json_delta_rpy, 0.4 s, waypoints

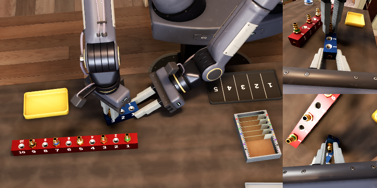R 454 -372 45, 0 0 -100, -70 -71 0, 16. L 432 -305 19, 24 -88 -41, -96 -27 0, 30. Camera 1127 -317 1074, -57 2 -82, 9 100 -3

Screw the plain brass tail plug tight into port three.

{"right": {"position": {"x": -0.1, "y": -1.0, "z": 0.4}, "rotation": {"roll": -0.4, "pitch": 0.4, "yaw": -52.9}, "grip": 0.00}, "left": {"position": {"x": -0.1, "y": 0.0, "z": 0.1}, "rotation": {"roll": -0.2, "pitch": 0.0, "yaw": 0.1}, "grip": 0.00}}
